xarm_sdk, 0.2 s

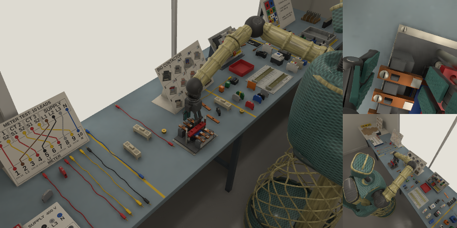R 584 365 77, 1 0 -100, -100 -1 -1, 66. Base. Camera -259 1376 1298, 52 -53 -67, -71 -70 0
arm.set_servo_cartesian([583.9, 365.5, 77.4, -179.6, 0.0, -89.3])
arm.set_gripper_position(502)
base.move(0.0, 0.0, 0.0)

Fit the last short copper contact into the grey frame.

arm.set_servo_cartesian([583.8, 365.5, 77.7, -179.5, 0.0, -89.4])
arm.set_gripper_position(543)
